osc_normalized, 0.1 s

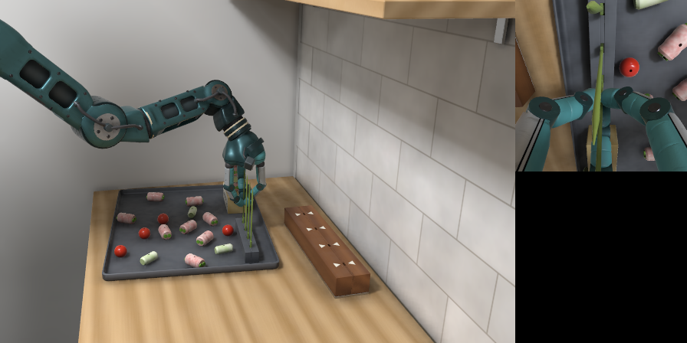R 602 153 88, 0 0 -100, -82 57 0, 0, tips 0 -9 153, 7 4 153, -7 4 153. Base. Camera 355 -980 587, 22 91 -35, 97 -24 1

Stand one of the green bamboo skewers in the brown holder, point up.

[0.000, 0.000, 0.000, 0.000, 0.000, 0.000, 0.99, 0.000, 0.000, 0.000, 0.000, 0.000, 0.000, 0.000, 0.000, 0.000, 0.000, 0.000, 0.000]
